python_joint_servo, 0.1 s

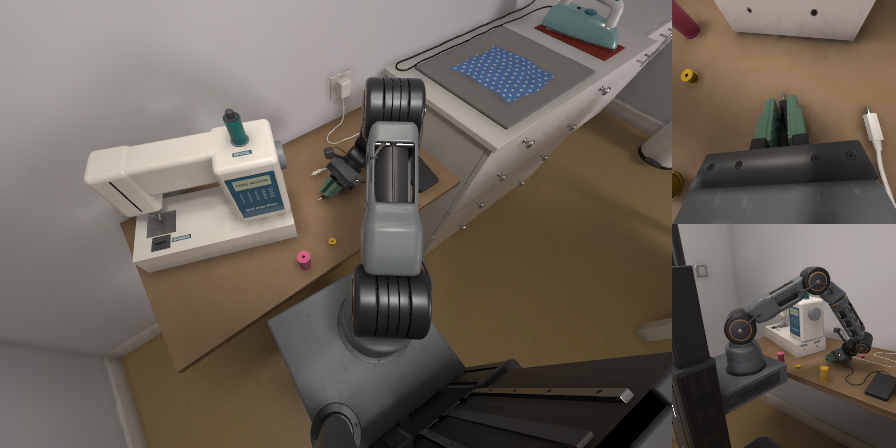R joints 33 57 92 42 77 25, 455 -110 22, -7 82 -57, 100 9 0, 12. Torso joints 454. Base. Camera -3 132 705, 44 -26 -86, -51 -86 0
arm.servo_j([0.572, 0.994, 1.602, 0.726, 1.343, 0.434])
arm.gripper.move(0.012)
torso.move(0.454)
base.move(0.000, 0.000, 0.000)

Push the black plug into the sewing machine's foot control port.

arm.servo_j([0.570, 0.978, 1.615, 0.729, 1.341, 0.433])
arm.gripper.move(0.000)
base.move(0.000, 0.000, 0.001)
